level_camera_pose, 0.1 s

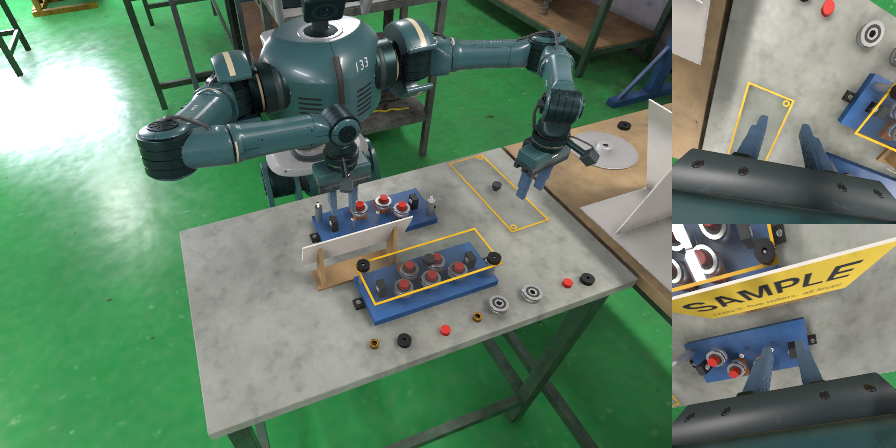R -7 662 690, 0 100 0, -94 1 -34, 32. L 413 665 738, 1 100 1, -86 1 -51, 45. Base. Camera 1656, -2 72 69, 100 3 0
R498666423500600500406501466032 L603666435501600501414501449045 B500500500

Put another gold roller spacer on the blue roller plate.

R500656417500600500406500466032
